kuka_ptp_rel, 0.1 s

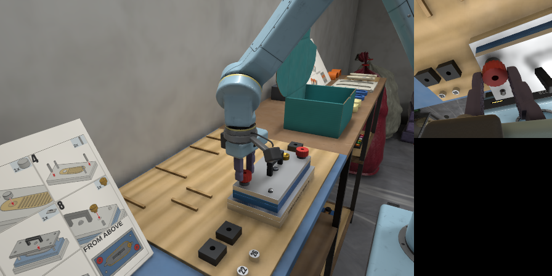R joints 4 23 23 123 -26 43 26, 452 96 106, 0 -1 -100, -14 -99 1, 30. Torso joints 517. Camera 194 570 432, 54 -74 -40, -82 -57 -5

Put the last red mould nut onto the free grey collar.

PTP_REL {A1 -2.19, A2 -0.12, A3 -3.19, A4 -0.32, A5 2.31, A6 -0.11, A7 9.47}
GRIP(22.3)
